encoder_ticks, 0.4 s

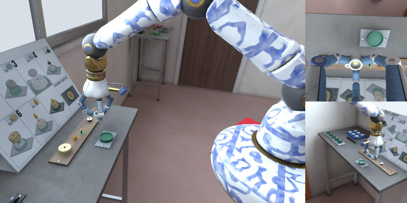R joints -9 53 2 73 -2 53 -71, 630 98 57, 1 -1 -100, 14 99 0, 32, tips 0 -25 132, 20 11 132, -20 11 132. Torso joints 517. Camera 172 584 487, 40 -78 -48, -87 -49 8
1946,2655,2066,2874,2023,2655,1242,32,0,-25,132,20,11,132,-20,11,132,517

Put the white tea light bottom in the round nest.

1886,2600,2053,3004,2038,2585,1286,16,0,-20,129,13,7,129,-14,7,128,517
